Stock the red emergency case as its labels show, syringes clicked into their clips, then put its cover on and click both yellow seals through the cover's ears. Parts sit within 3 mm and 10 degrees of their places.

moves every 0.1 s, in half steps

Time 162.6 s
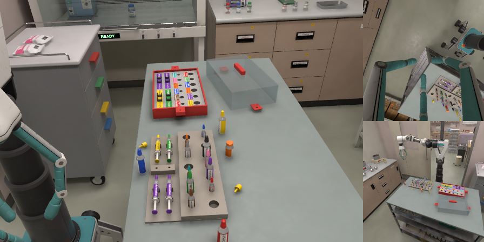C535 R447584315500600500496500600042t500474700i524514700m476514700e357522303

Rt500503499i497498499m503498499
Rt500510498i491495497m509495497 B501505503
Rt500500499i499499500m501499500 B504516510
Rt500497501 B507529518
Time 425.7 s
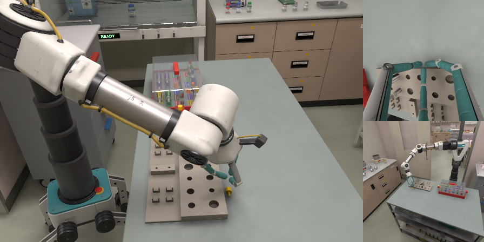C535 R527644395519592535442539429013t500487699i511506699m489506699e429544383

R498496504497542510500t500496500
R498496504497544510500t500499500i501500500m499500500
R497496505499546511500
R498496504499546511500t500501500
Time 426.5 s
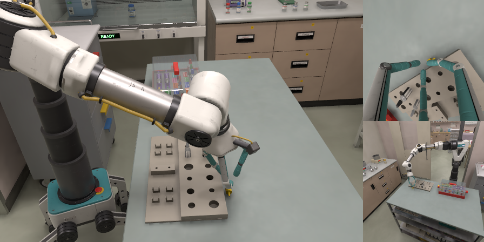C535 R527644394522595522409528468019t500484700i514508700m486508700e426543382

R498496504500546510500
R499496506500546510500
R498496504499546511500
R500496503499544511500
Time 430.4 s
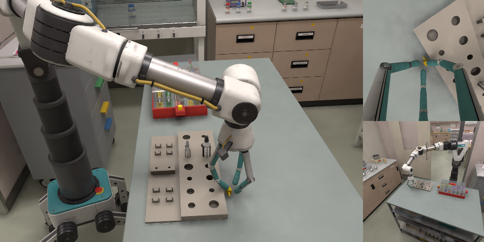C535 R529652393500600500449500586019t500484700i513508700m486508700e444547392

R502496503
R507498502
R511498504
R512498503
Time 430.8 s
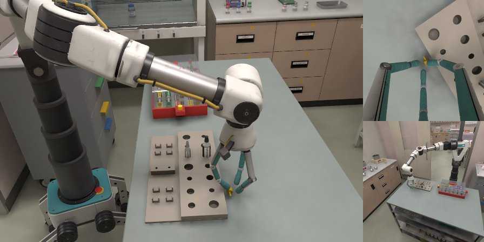C535 R530652393500600500450500586019t500484700i514508699m486508700e445547393

R515498503
R514500502i501501500
R514500502
R512500503
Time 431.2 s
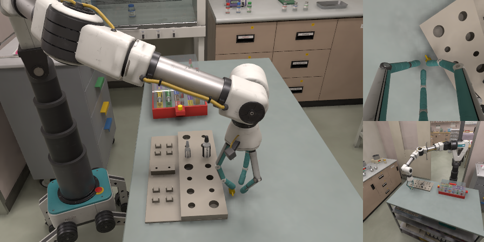C535 R533652393500600500449500586018t500484700i512507699m486508700e448548395

R514496502i502501501
R514492502
R514482502
R512474503i499500500
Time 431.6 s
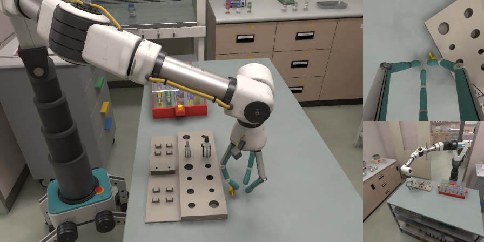C535 R536651393500600500449500586020t500484700i515508700m486508700e451548398

R507476502
hold
hold
hold
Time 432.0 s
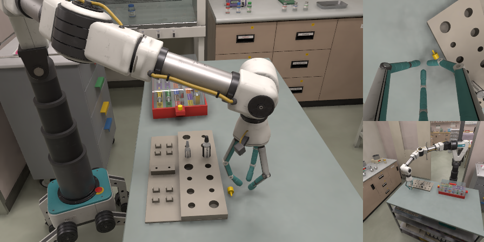C535 R538649393500600500449500586019t500484700i514508699m486508700e451548398

R484482502
R470472503
R453476501
R447488504
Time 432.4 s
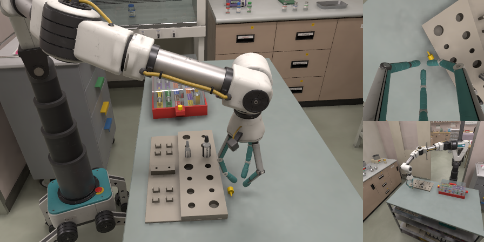C535 R533646393501600500449500586019t500484700i514508699m486508700e447546395

R458498502
hold
hold
hold
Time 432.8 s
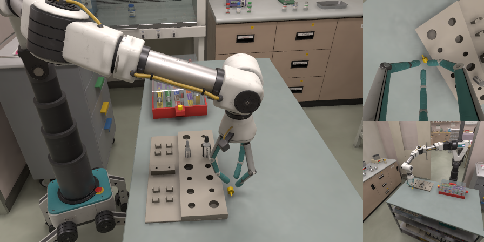C535 R530646393500600500449500586019t500484700i514508699m486508700e443545391

hold
R496508501
R496522501
R496530501
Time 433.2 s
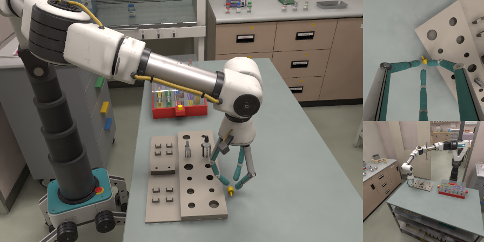C535 R529649393500600500449500586019t500484700i514508699m486508700e443546392

R497530502
R496520501
R496508501500500500500
hold
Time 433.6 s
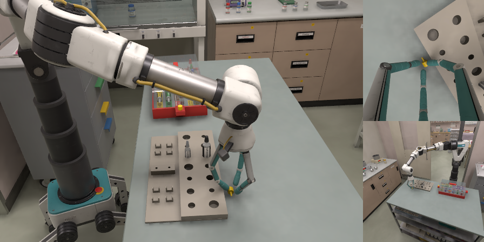C535 R529652393500600500449500586019t500484700i514508699m486508700e445547393

R497496502
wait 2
R502496503
R507496502
R512494503
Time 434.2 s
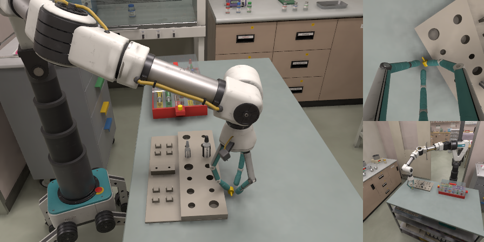C535 R530652393500600500449500586019t500484700i514508699m486508700e445547393

R514494502
R514494502
R514496502i499499500
R515496503
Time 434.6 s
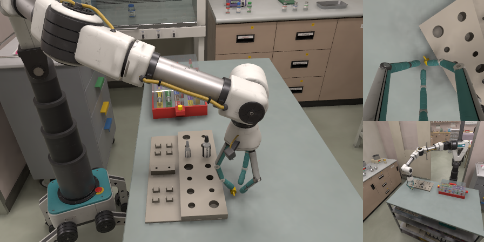C535 R533652393500600500449500586019t500484700i514508699m486508700e448548395

R515498503
R514500502
R514500502
R514498502i502501501
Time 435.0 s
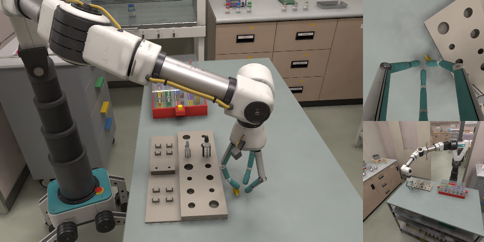C535 R536652393500600500449500586018t500484700i512507699m486508700e451549398

R514492502
R514482502
R512472503
R507476502
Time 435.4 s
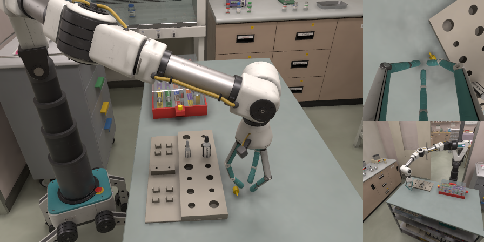C535 R539650393500600500449500586019t500484700i514508700m486508700e453549400

R501484502
hold
hold
hold
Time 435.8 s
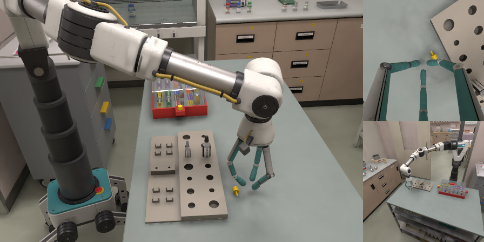C535 R540649393500600500449500586019t500484700i514508700m486508700e454549400

R495484504500494500500t500495500i504502500m496502500
R494474502500486500500
R494474502500476500500m497502500
R492482503500466500500
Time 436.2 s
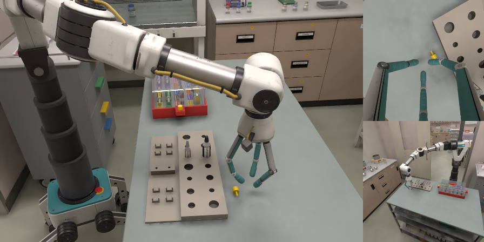C535 R540646393500600500442500581028t500479700i517510700m482510700e453548399

R491492505500460500500
R491494505500456500500
R490496503500454500500
R490496503500454500500
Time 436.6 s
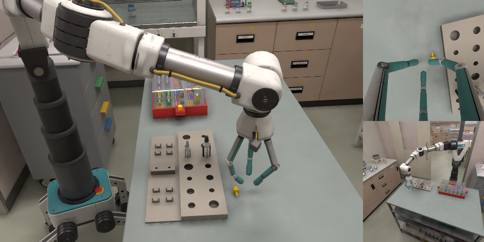C535 R539645394500600500423500563028t500479700i518510700m482510700e452547399

R490496503500456500500
R492496503500456500500
R491496502500456500500
R490496503500454500500
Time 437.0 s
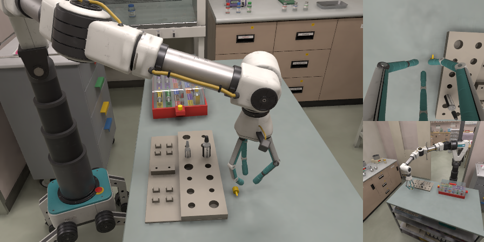C535 R538645394500600500409500541028t500479700i518510700m482510700e451547398

R490496503500454500500
R490496503499456498500
R492496503499456498500e505496503
R492496503500456500500e504500505
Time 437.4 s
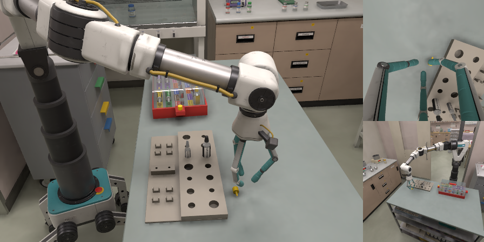C535 R537645394500600500401500515028t500479700i518510700m482510700e450547397

R492494503500454500500e507498505
R490496503500456500500e501504502
R490496503500456500500
R490496503500456500500
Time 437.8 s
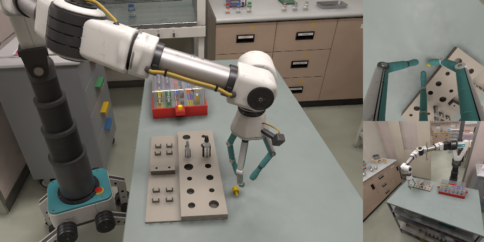C535 R536645394500600500401500488028t500479700i518510700m482510700e449546396

R491496505500454500500
R492496503500454500500
R491496502500456500500
R491496502500456500500
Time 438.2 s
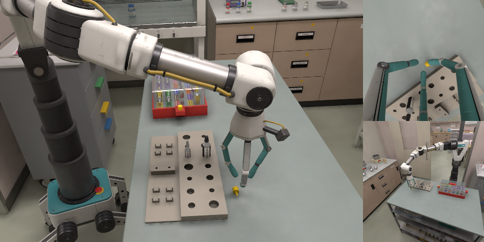C535 R535645394500600500406500465028t500479700i518510700m482510700e449546396

R490496503500456500500
R491496505500456500500
R491496505500456500500
R491496505500454500500
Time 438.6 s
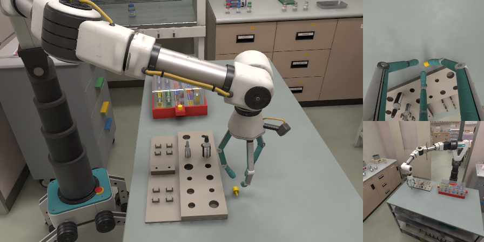C535 R534645395500600500421500439028t500479700i518510700m482510700e448546395

R490498503500454500500
R491498502500454500500
R491496502500456500500
R491496502500456500500
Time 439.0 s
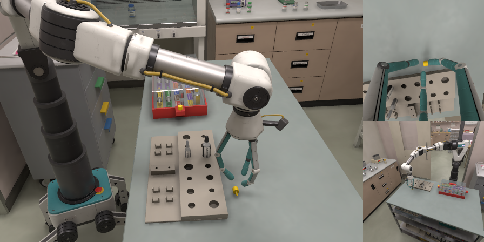C535 R533645395500600500441500420028t500479700i518510700m482510700e447546394

R490496503500456500500
R490496503500456500500
R492496503500456500500
R492496503500456500500
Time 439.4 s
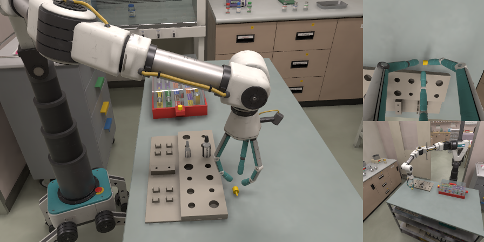C535 R532645395500600499464499407028t500479700i518510700m482510700e446546394

R492496503500454500500
R491496505500454500500
R491498505500456500500
R492500503500458500500
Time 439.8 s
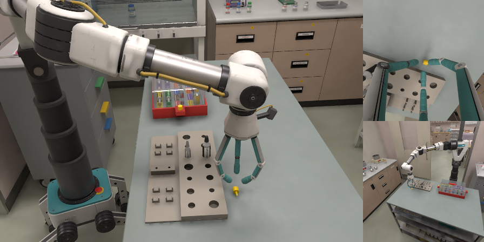C535 R532645395500600499487499401028t500479700i518510700m482510700e445546393

R493510501500468500500
R493518501500476500500
R494516502
hold
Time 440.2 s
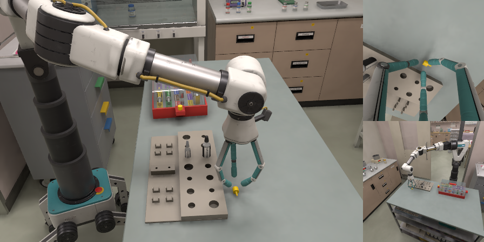C535 R531648395500600499504499400028t500479700i518510700m482510700e445547393

hold
hold
R496510501502500499500
R497522500
R497532500
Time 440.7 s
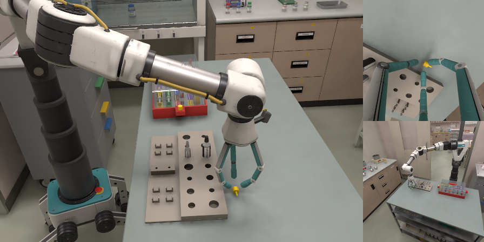C535 R531650395500600500504500400028t500479700i518510700m482510700e445548393

R498530501
R497520502
hold
hold
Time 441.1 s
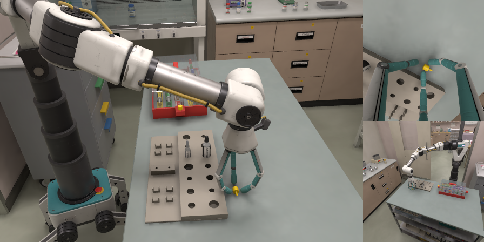C535 R531655395500600500504500400028t500479700i518510700m482510700e446549394

hold
R496496501t500503500i497498500m503498500
Rt500505500i495497500m505497500
Rt500505500i495497500
